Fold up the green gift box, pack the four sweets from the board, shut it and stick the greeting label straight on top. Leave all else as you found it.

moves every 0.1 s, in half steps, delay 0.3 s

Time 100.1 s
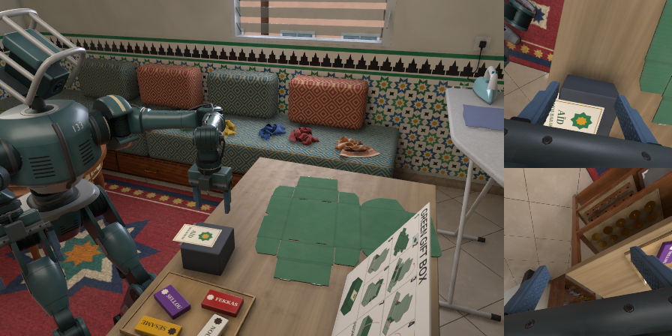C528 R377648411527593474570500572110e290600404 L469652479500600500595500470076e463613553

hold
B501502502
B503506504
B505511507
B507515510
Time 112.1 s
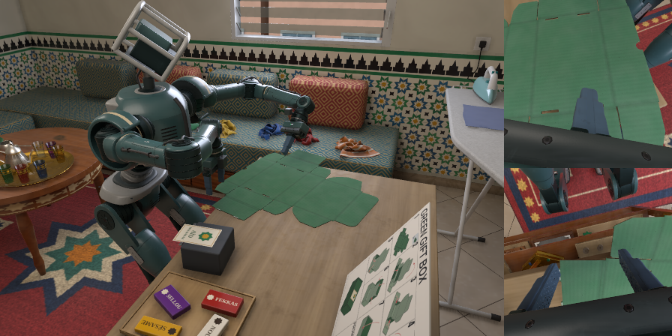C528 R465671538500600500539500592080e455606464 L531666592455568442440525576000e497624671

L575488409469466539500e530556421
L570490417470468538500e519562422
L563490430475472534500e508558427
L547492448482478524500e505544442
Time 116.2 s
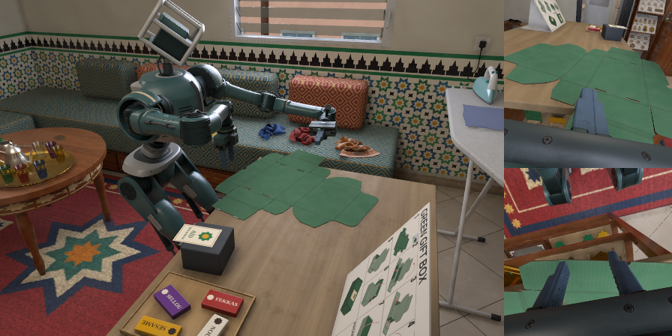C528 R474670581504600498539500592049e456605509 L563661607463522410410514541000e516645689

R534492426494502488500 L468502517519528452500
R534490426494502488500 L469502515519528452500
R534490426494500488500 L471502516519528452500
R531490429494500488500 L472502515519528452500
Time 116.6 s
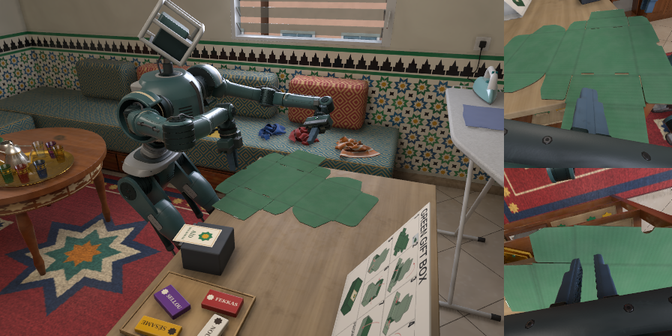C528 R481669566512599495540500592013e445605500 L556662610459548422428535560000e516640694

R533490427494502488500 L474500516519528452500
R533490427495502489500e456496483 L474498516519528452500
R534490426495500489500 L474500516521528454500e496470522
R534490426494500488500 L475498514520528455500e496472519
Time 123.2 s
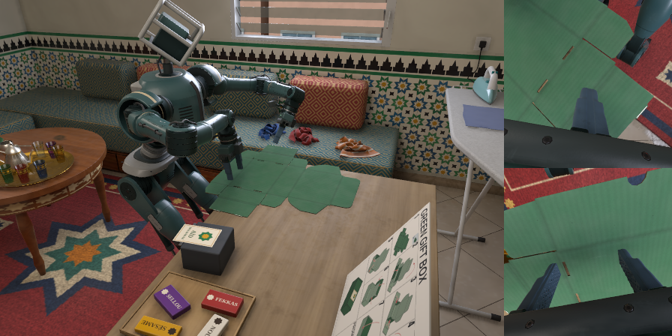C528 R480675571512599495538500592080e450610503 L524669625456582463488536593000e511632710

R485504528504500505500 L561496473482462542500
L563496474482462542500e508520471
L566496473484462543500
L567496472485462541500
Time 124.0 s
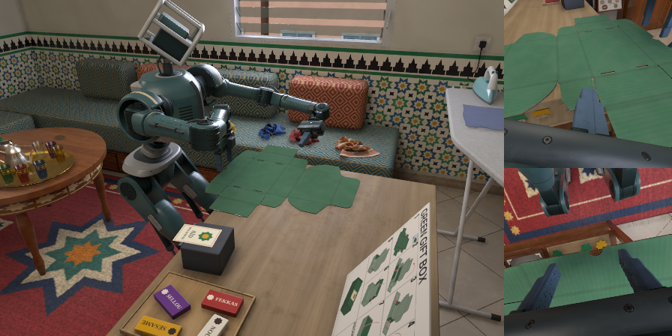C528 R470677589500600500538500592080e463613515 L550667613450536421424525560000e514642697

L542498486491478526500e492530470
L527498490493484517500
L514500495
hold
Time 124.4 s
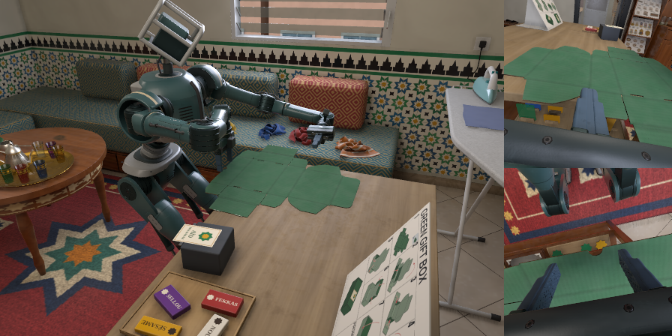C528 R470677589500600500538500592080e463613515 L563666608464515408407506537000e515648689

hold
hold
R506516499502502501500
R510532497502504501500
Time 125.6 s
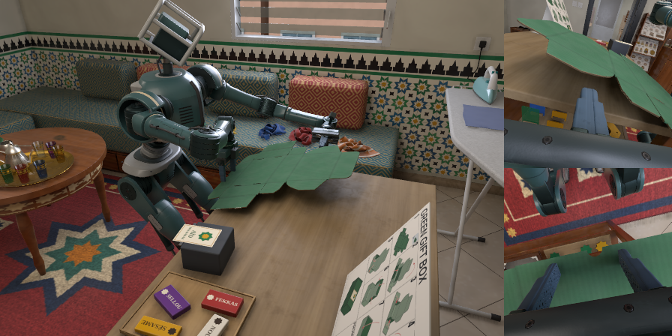C528 R473688588500600500540500592080e462619515 L568666605468508405405500532000e516650682

R500502500 L470500429500506500500
R500496500498500499500 L471500430500506500500
R499472502496502492500e506472505 L475500442500504500500
R497448500493502485500 L483500456500504500500
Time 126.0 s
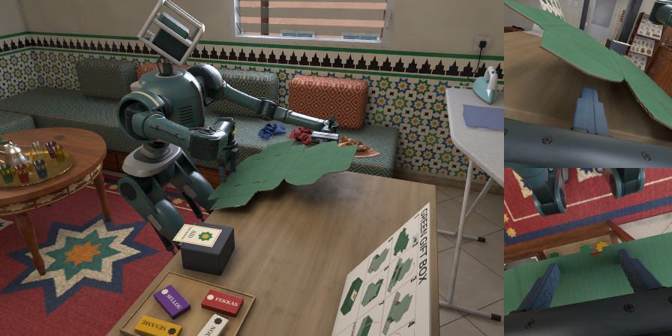C528 R473688588500600501540500592080e462620515 L564666593464507407407500536000e516651676

R500442500493500483500 L490500476
R506450499493500483500
R516462494490500480500
R525474489489500477500
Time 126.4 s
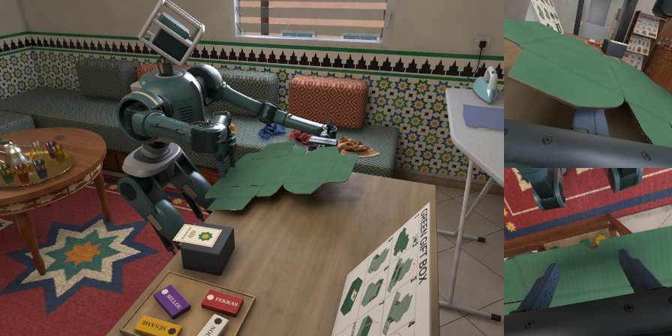C528 R472681588507600497541500591080e463615516 L559667582461507408408500539000e516652670

R540486482488500472500
R551492477486500468500
R556492476485500467500
R558492475484500464500
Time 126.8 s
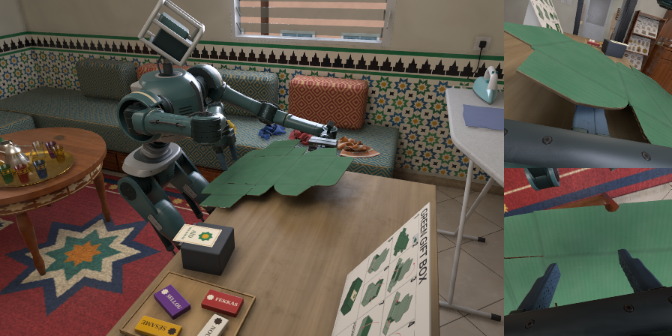C528 R476674586522597490541500591080e464608518 L559666582461507408408500539000e516652669

R558490475484500464500
R555490475484500464500
R555488475484500464500
R552490476485500467500
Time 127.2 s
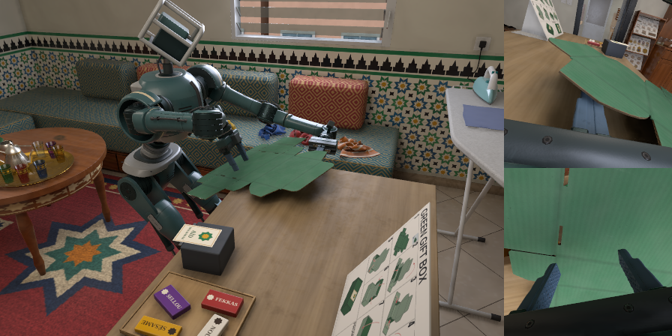C528 R488673581545587480540500591080e465604520 L559666582461507408408500539000e516652669

R543498482487500473500
R531510488491500481500
R517530493497500488500
R507544497 L497498500
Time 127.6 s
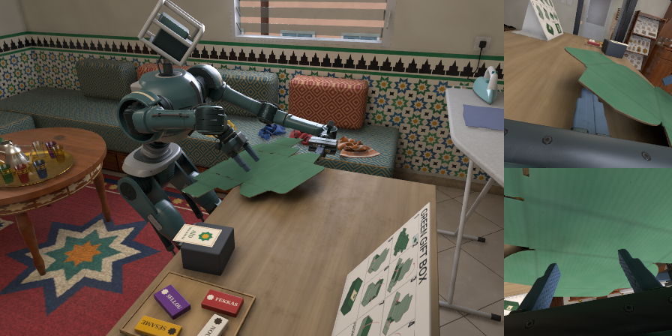C528 R499671576565570471540500591080e467603522 L559666582461507408408500539000e516652669

R500550500498500499500 L489484502500508500500
R500546500 L480468508501516498500
R497540500 L471456509501520498500
R496534499 L468452514500518500500e509482521
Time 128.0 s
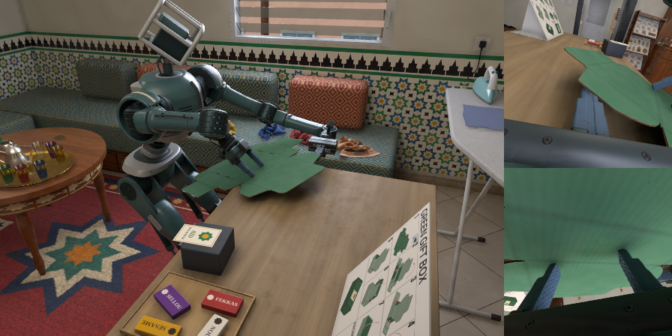C528 R503676575570565470540499591079e469606525 L559666582461507408408500539000e516652669

L465460514502514501500
L465470514502510501500
L464476516502506501500
L460476518501506498500
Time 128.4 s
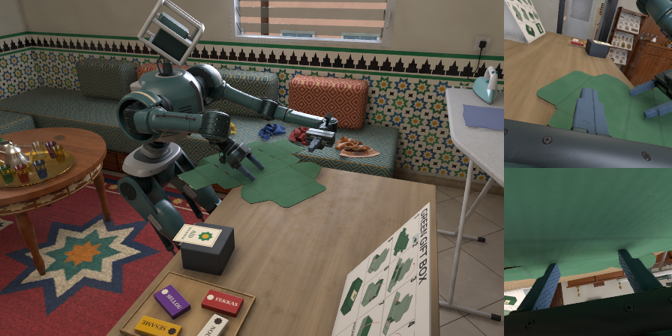C528 R503680575572562468540500591080e470609527 L552657584449508414414501551000e517649671

L457478518
L454482519502504501500
L457488518502502501500
L459492520
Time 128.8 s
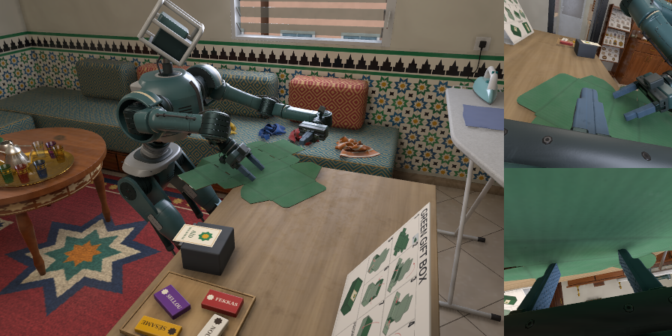C528 R503680575572562468540500591080e470610527 L544651588445510417417501555000e516649680

L455496522501500498500
L449500523504498498500
L454504519
L461508516503496500500e483494544
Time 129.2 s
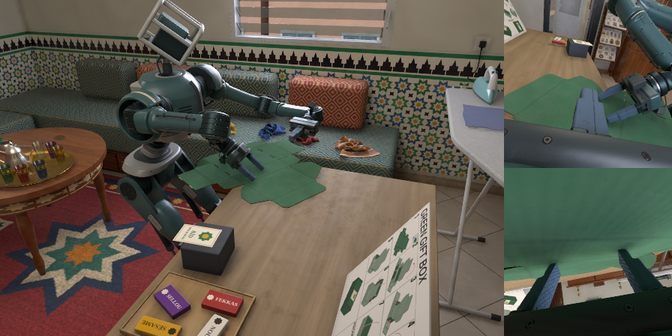C528 R503680575572562468540500591080e470610527 L534649592445511417417500556000e513650690

L459516520503496500500
L449522523504494498500
L450524521504494498500
L459524520504494498500
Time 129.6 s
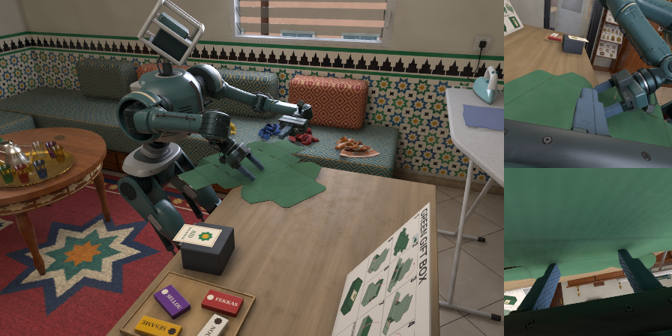C528 R503680575572562468540500591080e470610527 L525649596447514416415500553000e509650700

L477516511
L497504500
L525490489499504502500
L550478479496506502500
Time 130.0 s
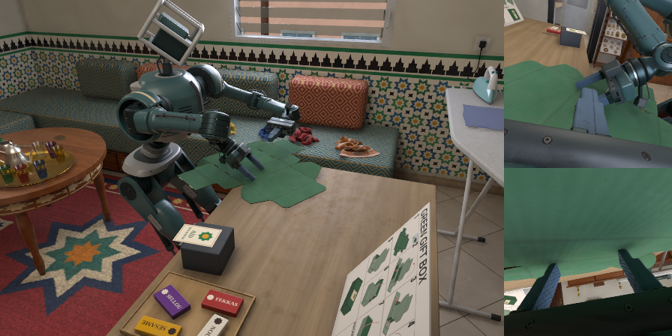C528 R503680575572562468540500591080e470610527 L515654601451517414413500550000e503650711

L573474467495510504500
L588476460494510505500
L598490457495506504500
L599508458496502502500
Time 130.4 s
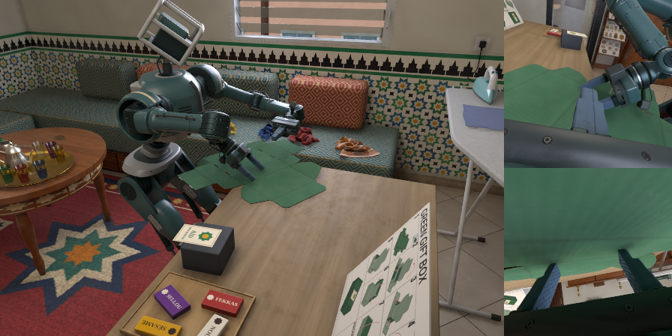C528 R503680575572562468540500591080e470610527 L521651598448515416415500552000e505650707

L596526463496498502500
L587538471499494502500
L569542486500490500500
L554536497503490500500
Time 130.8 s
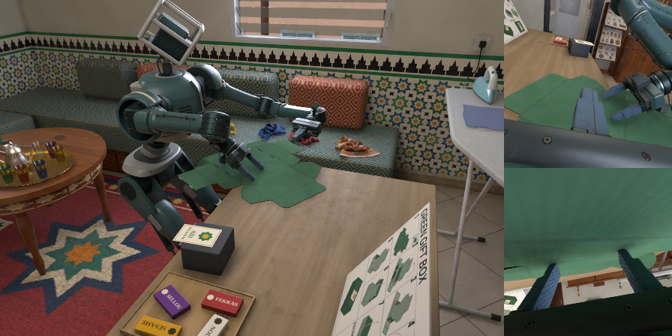C528 R503680575572562468540500591080e470610527 L541650590444510418417500556000e514650687

L538532515508488496500e503492507
L527530531513484492500e498494543
L521534550519480491500
L520536558521478491500
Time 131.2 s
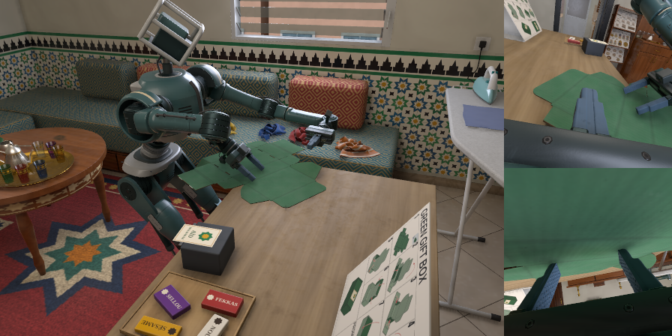C528 R503680575572562468540500591080e470610527 L554657587449510415414500551000e517648673

L516532553521480491500
L512522541517486493500
L508512520
L505506506503498500500
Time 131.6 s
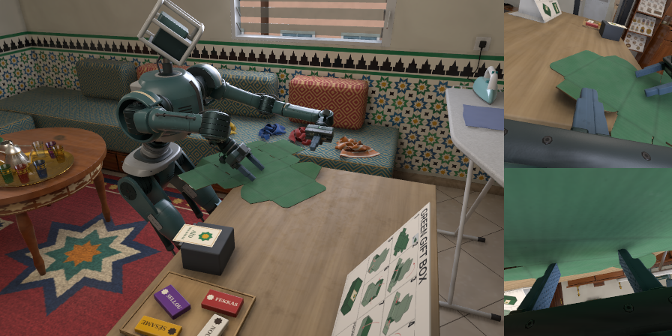C528 R503680575572562468540500591080e470609527 L558664598463525411408500538000e516648685

L503504500
hold
R497522498
R502516497503496507500
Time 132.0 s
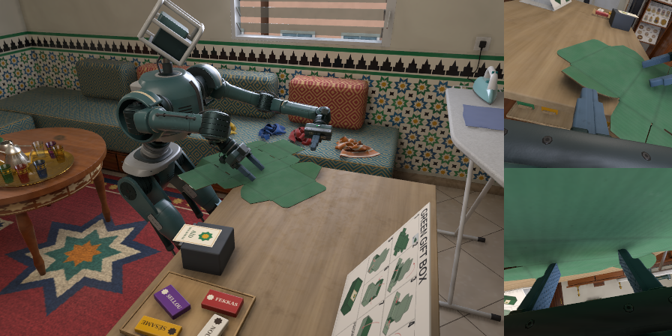C528 R503680575572562468540500591080e470609527 L559666602468531411406500534000e514647692

R510510493503494507500
R522510486503488507500
R533510482502482504500
R537508480502478504500
R541508478502476504500
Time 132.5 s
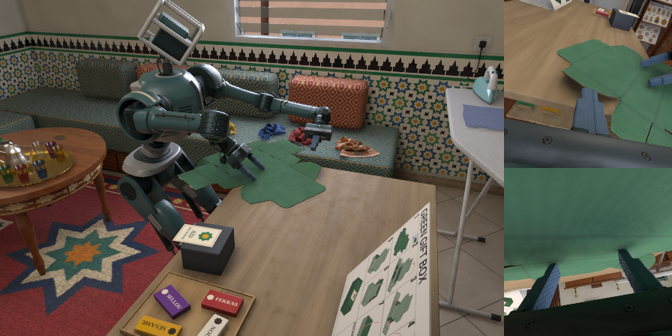C528 R505680574572563471537500593080e469608526 L559666602468531411406500534000e514647692

R542508479500476503500
R542508479500478503500
R541508480500478503500
R541508478500476503500
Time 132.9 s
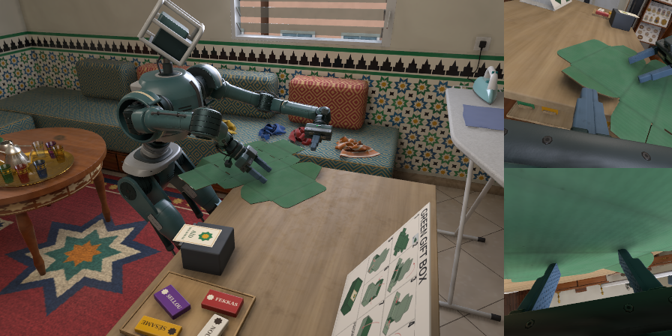C528 R512680571575563481524500597080e464604518 L559666602468531411406500534000e514647692

R541508478500476503500e472502470
R541508478500478503500e472516467
R541508480500478503500e473524469
R540508479500478503500e475524472
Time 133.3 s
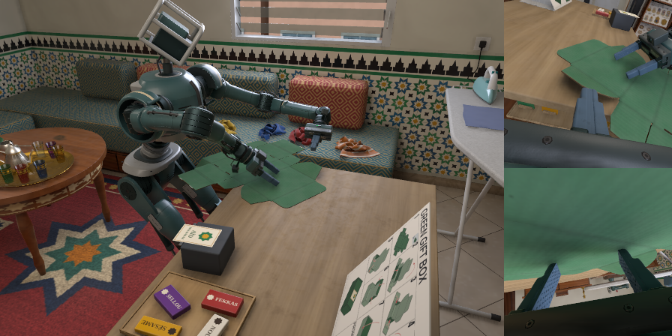C528 R522680566577563495506500600080e459601512 L559666602468531411406500534000e514647692

R536508481500478503500e479522478
R531508485499482502500e486520485
R517508490499490502500e493512493
R506508495e496508495
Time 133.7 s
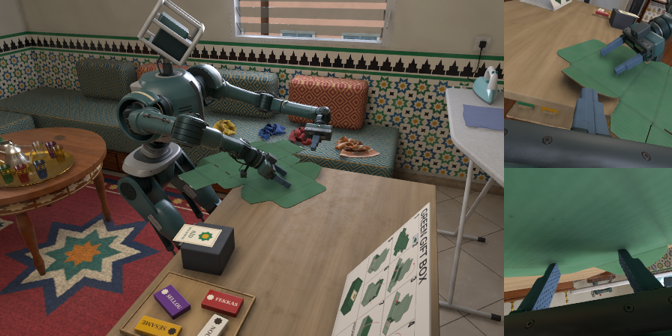C528 R530680562577564508490500600080e453604506 L559666602468531411406500534000e514647692

Re502502501
hold
hold
hold
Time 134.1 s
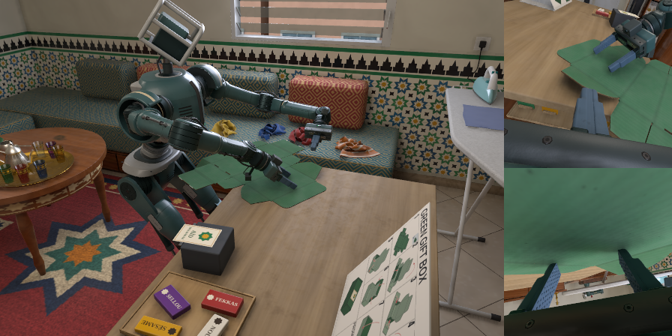C528 R534680561576564512484500599080e451607504 L559666602468531411406500534000e514647692

L480504500507500497500
L456510500516498494500
L430516501526498491500
R497508500500500503460 L413518501533498489500e484468560
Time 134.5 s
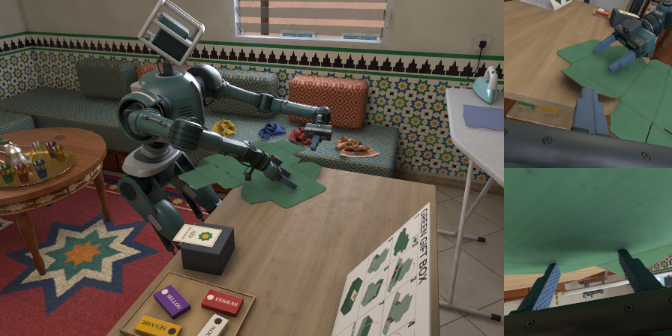C528 R534680561576564512484500599080e451607504 L559666602468531411406500534000e514647692

R498508499500500503460 L413516501533498489500
R498508499499500502460 L423514501530498489500
R500508500499500502460 L443516501523500492500
R499504502500500503460 L461518499515500496500
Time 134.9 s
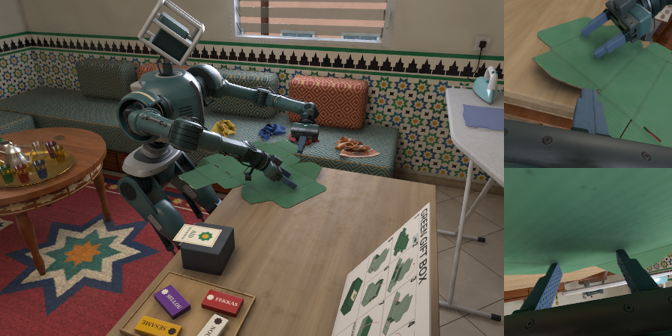C528 R534680561576564513484500599070e451607504 L544669602472551418405500532000e511644703

R498488499500500503460e494496495 L477528498508500499500
R498470496500502503461e485492489 L485534497
R493464485500506503500e483482490 L491534496
R485476469500510507500e478480486 L492530497
